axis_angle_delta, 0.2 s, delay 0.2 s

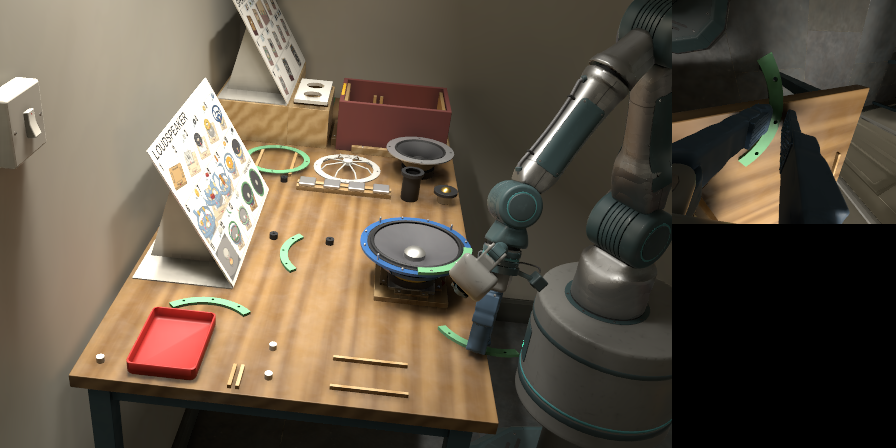R 215 388 17, -2 38 -93, -4 92 38, 16. Base. Camera 70 1373 762, 35 -80 -49, -90 -44 8

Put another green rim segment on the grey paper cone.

position: -1.4 -0.4 0.6; rotation: -0.70 -0.08 0.71 10.7; gripper: 2.5
base: 0.0 0.0 0.0
